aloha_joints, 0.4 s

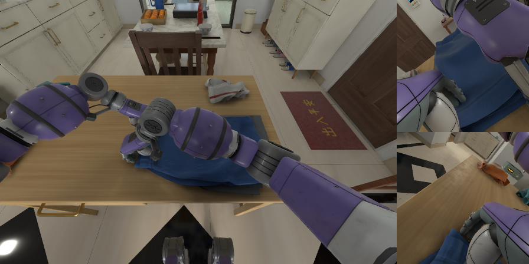R joints 78 2 -68 95 53 -75 -13, 383 189 776, 0 -4 -100, 0 100 -4, 61, tips 14 8 124, 21 84 126, 4 85 125, -13 85 121. L joints 81 51 -55 86 103 -71 -69, 507 190 777, 1 -7 -100, 0 100 -7, 62, tips 15 -8 124, 21 -84 126, 4 -85 125, -13 -86 122. Torso joints 346. Base. Head 0 54. Camera 181 -1 1215, 58 0 -81, 0 -100 0
[1.417, 0.888, -0.968, 1.504, 1.805, -1.237, -1.204, 0.64, 0.015, -0.008, 0.124, 0.021, -0.084, 0.126, 0.004, -0.085, 0.125, -0.013, -0.086, 0.122, 1.369, 0.030, -1.178, 1.662, 0.931, -1.302, -0.229, 0.64, 0.014, 0.008, 0.124, 0.021, 0.084, 0.126, 0.004, 0.085, 0.125, -0.013, 0.085, 0.121, 0.346, 0.000, 0.000, 0.000, 0.000, 0.951]

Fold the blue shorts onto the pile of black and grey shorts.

[1.410, 0.884, -0.970, 1.496, 1.803, -1.231, -1.212, 0.58, 0.015, -0.017, 0.124, 0.021, -0.081, 0.125, 0.004, -0.083, 0.125, -0.013, -0.080, 0.122, 1.367, 0.029, -1.184, 1.651, 0.928, -1.301, -0.232, 0.61, 0.015, 0.015, 0.124, 0.021, 0.082, 0.125, 0.004, 0.083, 0.125, -0.013, 0.080, 0.121, 0.346, 0.000, 0.000, 0.000, -0.001, 0.951]
